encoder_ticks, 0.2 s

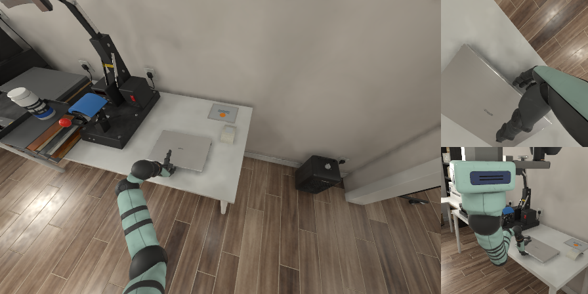R joints -59 29 75 60 -72 153, 450 435 67, 83 36 -43, -40 -18 -90, 96, tips 15 -12 123, 25 99 126, 5 107 125, -16 106 121, -39 100 104. Torso joints 234. Base. Head 29 57. Camera 261 34 766, 47 26 -84, 48 -88 0
1379,2378,2897,2730,1227,3792,96,15,-12,123,25,99,126,5,107,125,-16,106,121,-39,100,104,234,0,0,2048,2376,2701

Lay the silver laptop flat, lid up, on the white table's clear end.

1359,2364,2928,2798,1225,3739,96,15,-12,123,26,103,125,5,106,125,-16,107,121,-40,102,103,234,0,0,2048,2375,2701
